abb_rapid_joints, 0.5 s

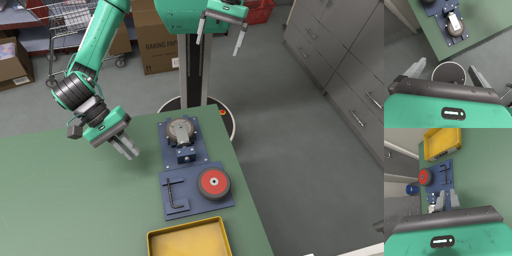R joints 37 31 -18 102 -117 87 24, 659 -214 134, 39 55 -74, 24 -84 -49, 13. L joints 169 5 -139 142 128 -15 -119, 364 40 259, 33 -23 -92, -44 -89 7, 110. Torso joints 653. Base. Camera 982 -71 673, -60 3 -80, 5 100 1
T_ROB_R: MoveAbsJ [36.6,31.4,-17.8,102.5,-116.5,86.6,24.3], vmax, fine, tool0;
T_ROB_R: g_MoveTo 12.8;
T_ROB_L: MoveAbsJ [169.4,5.3,-139.2,141.8,127.8,-15.0,-119.2], vmax, fine, tool0;
T_ROB_L: g_MoveTo 110.0;
Set_torso [652.8];
Set_base [0.0,0.0,0.0];

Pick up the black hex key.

T_ROB_R: MoveAbsJ [46.9,21.5,-27.7,83.0,-118.1,92.7,25.7], vmax, fine, tool0;
T_ROB_L: MoveAbsJ [169.5,5.1,-139.2,141.9,127.8,-14.8,-119.1], vmax, fine, tool0;
Set_torso [653.7];
Set_base [0.1,0.1,0.0];
